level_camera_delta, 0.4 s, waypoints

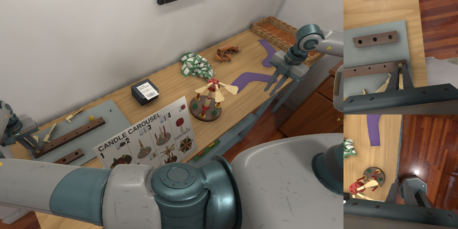R 488 589 594, -1 100 1, 60 2 -80, 19. L -539 837 391, 5 100 -2, -79 3 -62, 11. Base. Camera 885, 7 80 59, 100 -9 0

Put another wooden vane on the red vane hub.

R500500500500500500500 L505434503500499500490 B500500500
